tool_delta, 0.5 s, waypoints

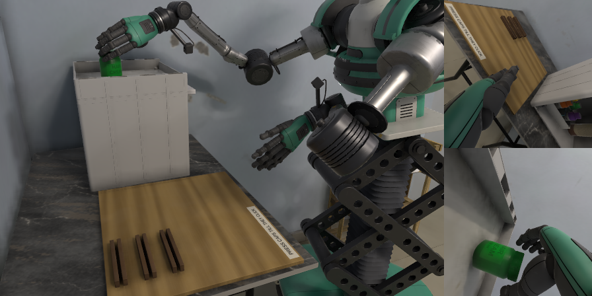R -293 102 944, -86 50 11, -13 0 -99, 76, tips 15 1 125, 21 92 126, 4 92 125, -13 93 122, -27 93 108. L 106 311 894, -84 24 49, 36 -44 82, 30, tips 56 -104 75, 27 -144 97, 4 -153 102, -17 -144 98, -40 -123 85. Base. Camera 1146, 0 37 93, 100 -1 0

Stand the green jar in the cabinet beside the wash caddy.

R500500509500500500489t500507500i500493500m500492500r500492500l500491501 L500500500499500500500t500500500i500500500m500500500r500500501l500501501 B500500500
